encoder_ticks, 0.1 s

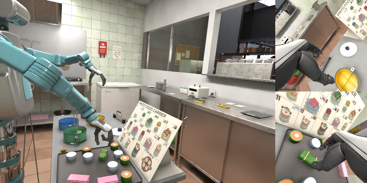R joints 70 49 -108 93 26 -60 108, 490 -331 866, -1 0 -100, 85 -52 -1, 27, tips 15 17 124, 15 76 125, 6 43 75. L joints 81 36 -76 100 55 -72 47, 548 120 1117, 1 0 -100, -96 29 0, 81, tips 15 1 124, 21 -95 125, 4 -95 126. Torso joints 420. Base. Camera 273 -1104 1279, 45 88 -16, 89 -45 6
2841,2611,817,3107,2347,1366,3272,27,15,17,124,15,76,125,6,43,75,2973,2456,1189,3181,2675,1224,2580,81,15,1,124,21,-95,125,4,-95,126,420,0,0,2048

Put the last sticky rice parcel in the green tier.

2812,2590,817,3066,2325,1388,3291,27,15,18,124,15,76,125,6,43,75,2973,2456,1189,3181,2675,1224,2580,81,15,2,124,21,-95,125,4,-95,126,419,0,0,2048
